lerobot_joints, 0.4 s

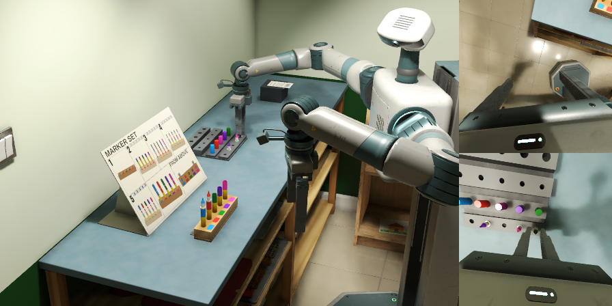R joints 82 79 -89 92 -92 83 -144, 520 -611 846, 0 0 -100, -40 -92 0, 25. L joints 143 74 -123 117 110 -100 41, 445 452 1082, 0 0 -100, 0 -100 0, 128. Torso joints 651. Base. Camera 655 1699 1836, -3 -90 -43, -100 4 0
{"right_j1.pos": 81.6, "right_j2.pos": 78.8, "right_j3.pos": -89.0, "right_j4.pos": 91.6, "right_j5.pos": -91.8, "right_j6.pos": 82.7, "right_j7.pos": -143.7, "right_grip.pos": 19, "left_j1.pos": 142.9, "left_j2.pos": 73.8, "left_j3.pos": -123.3, "left_j4.pos": 116.7, "left_j5.pos": 110.1, "left_j6.pos": -100.1, "left_j7.pos": 40.6, "left_grip.pos": 100, "t1.pos": 650.7, "forward.pos": 0.0, "left.pos": 0.0, "turn_left.pos": 0.0}

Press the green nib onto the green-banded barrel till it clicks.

{"right_j1.pos": 80.3, "right_j2.pos": 78.6, "right_j3.pos": -89.3, "right_j4.pos": 91.3, "right_j5.pos": -92.1, "right_j6.pos": 81.0, "right_j7.pos": -143.7, "right_grip.pos": 19, "left_j1.pos": 142.9, "left_j2.pos": 73.8, "left_j3.pos": -123.3, "left_j4.pos": 116.7, "left_j5.pos": 110.1, "left_j6.pos": -100.1, "left_j7.pos": 40.6, "left_grip.pos": 100, "t1.pos": 650.8, "forward.pos": 0.0, "left.pos": 0.0, "turn_left.pos": 0.0}
